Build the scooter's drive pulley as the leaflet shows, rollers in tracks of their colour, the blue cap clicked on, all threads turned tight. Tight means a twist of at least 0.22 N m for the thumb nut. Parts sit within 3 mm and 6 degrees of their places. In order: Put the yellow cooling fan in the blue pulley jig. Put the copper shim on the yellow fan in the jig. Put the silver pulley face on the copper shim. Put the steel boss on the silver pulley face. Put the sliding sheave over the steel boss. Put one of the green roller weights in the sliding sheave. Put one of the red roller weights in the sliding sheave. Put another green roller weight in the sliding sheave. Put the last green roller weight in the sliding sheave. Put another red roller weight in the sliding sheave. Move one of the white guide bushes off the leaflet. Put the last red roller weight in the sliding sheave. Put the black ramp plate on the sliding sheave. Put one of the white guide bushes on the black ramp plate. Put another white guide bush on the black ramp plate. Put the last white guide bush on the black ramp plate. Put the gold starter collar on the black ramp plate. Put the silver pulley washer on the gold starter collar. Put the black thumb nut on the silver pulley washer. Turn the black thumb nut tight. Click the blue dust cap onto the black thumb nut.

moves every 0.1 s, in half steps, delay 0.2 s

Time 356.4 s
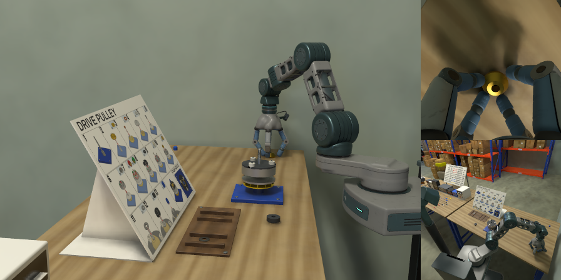C512 R562612731500600500486500401033t500474658i545500658m500526657r484500658e587514671

R566500491
R566500491r503500500
R559498491r502500501
R546500493r501500501
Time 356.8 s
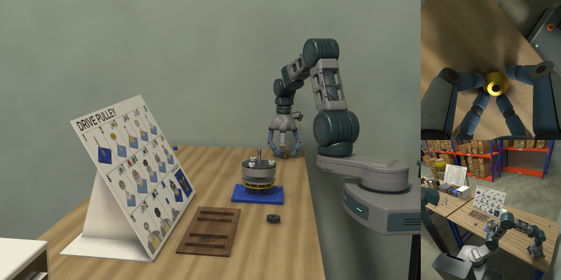C512 R575612729500600500486500401033t500474658i545500658m500526657r485500657e593510669

R530500497r499500502
Rr498500501
Rr497500501
Rr497500499
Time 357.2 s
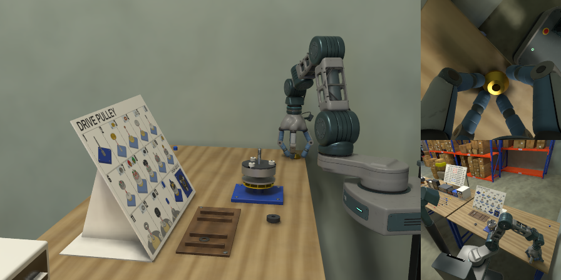C512 R582611728500600500486500401033t500474658i545500658m500526657r485500659e596509667

Rr497500499
R500500500r501500499
R509500499
R518500497
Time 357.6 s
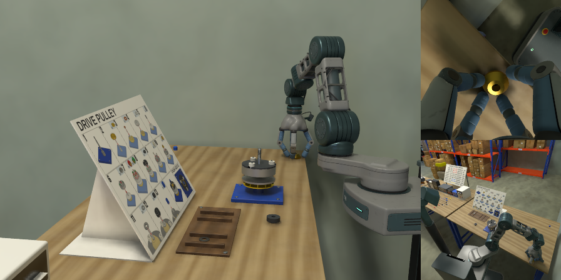C512 R582611728500600500486500401033t500474658i545500658m500526657r482500658e596509667

R524500497r502500500
R524500497r503500499
R520500498r504500499
R513500498501500503500r505500498
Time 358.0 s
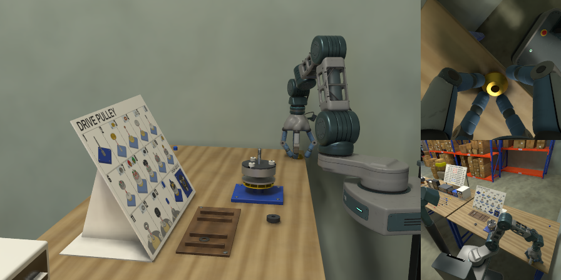C512 R586611727500600500486500401033t500474658i545500658m500526657r483500658e598509667

R511500497502500515500r505500498
R511500499503500530500
R511500499505500539500r501500499
R509500499506500542500r498500501
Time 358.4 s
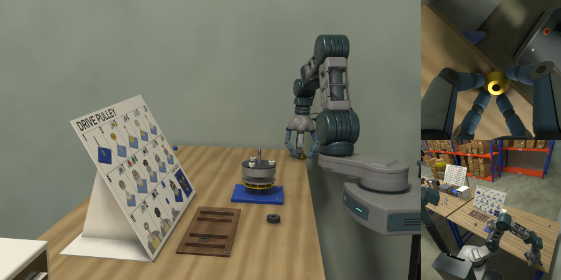C512 R588612727490599501486500401033t500474658i545500658m500526657r487500657e602508666

R509500499506500542500r494500502
R509500499505500539500r496500501
R506498500502500526500
Rr501500500
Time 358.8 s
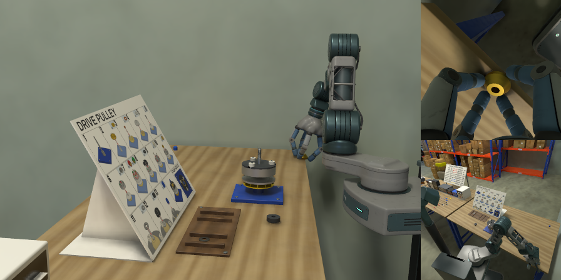C512 R590612727463593506486500401033t500474658i545500658m500526657r483500658e612507668

R498500499r501500500
hold
R500500500
Ri493500501r510500496
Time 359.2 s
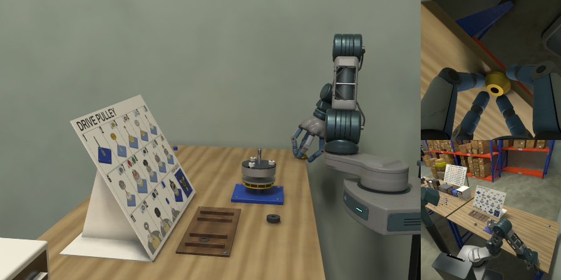C512 R590611727459591506486500401033t500474658i545500658m500526657r484500658e614507669

hold
Ri492500500r510500496
Ri491500500r510500495
Ri490500499r511500495
hold
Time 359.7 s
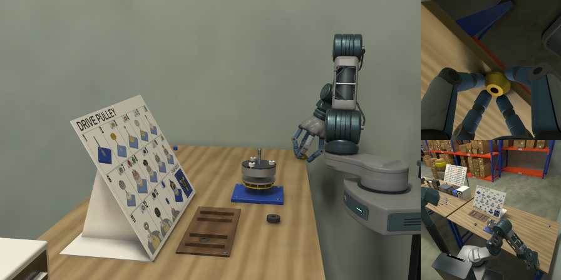C512 R590611726458591506486500401033t500474658i542500660m500526657r489500656e614507669

Rr510500495
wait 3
R500496500
R500490500
R500476500
R496464501
R476460503
R459466504
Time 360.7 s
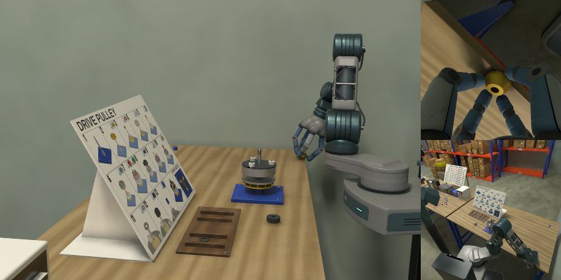C512 R590608726459591506486500401033t500474658i543500660m500526657r490500656e613507667

R465480504
R487492502
hold
hold
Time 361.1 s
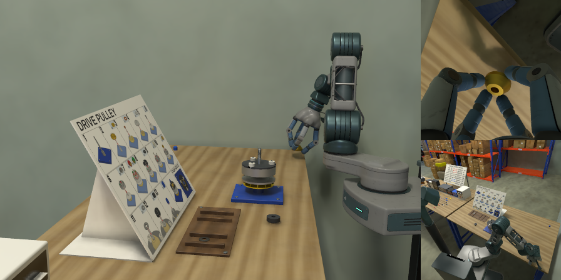C512 R583602727459591506486500401033t500474658i543500660m500526657r490500656e611506665

hold
R493492483500504500500
R487486462500508500500
R477478440500512500500
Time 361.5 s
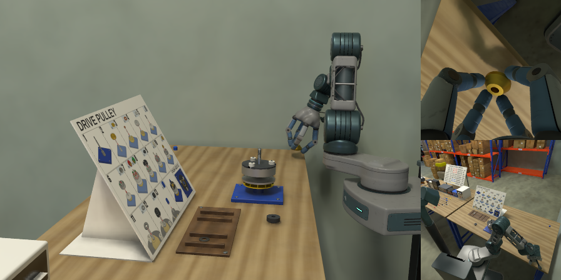C512 R584602727459591506486500401033t500474658i543500660m500526657r490500656e610506663

R473472427500516500500
R469470419500516500500
R467470417500516500500
R467470418498516499500
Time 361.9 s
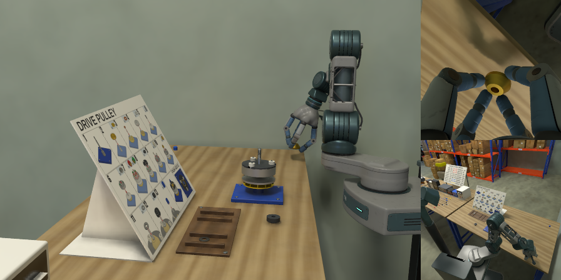C512 R578597715459591511476500403033t500474658i543500660m500526657r490500656e605504644

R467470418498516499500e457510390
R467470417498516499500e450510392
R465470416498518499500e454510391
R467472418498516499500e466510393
